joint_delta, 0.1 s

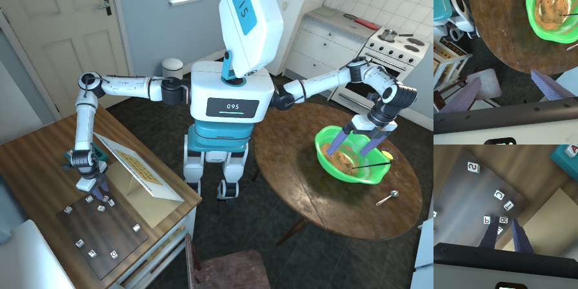R joints 86 96 -110 101 -94 66 112, 311 -544 64, 0 0 -100, -96 29 0, 32. L joints 4 120 18 102 125 -103 20, 337 424 430, 0 0 -100, 0 100 0, 128. Torso joints 384. Base. Camera 805 -179 1003, -64 14 -75, 7 99 12

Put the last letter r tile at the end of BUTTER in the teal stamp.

R497484499496500496503500 L501500500500500500500500 B500500500
